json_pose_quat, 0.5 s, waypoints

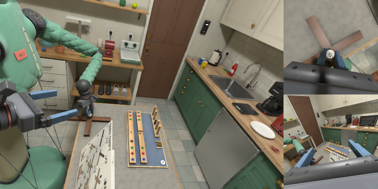R 464 -419 531, 70 69 -18, 71 -71 5, 110. L 469 29 65, 28 -21 -94, -61 -79 0, 26. Camera 613 -803 872, 17 81 -57, 98 -6 21
{"right": {"position": [0.464, -0.419, 0.531], "rotation": [0.229, -0.702, -0.307, -0.600], "gripper": 0.110}, "left": {"position": [0.469, 0.029, 0.065], "rotation": [0.057, 0.932, -0.316, 0.167], "gripper": 0.026}}

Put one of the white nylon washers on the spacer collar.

{"right": {"position": [0.464, -0.419, 0.530], "rotation": [0.228, -0.702, -0.308, -0.600]}, "left": {"position": [0.468, 0.029, 0.063], "rotation": [0.055, 0.932, -0.317, 0.170], "gripper": 0.037}}
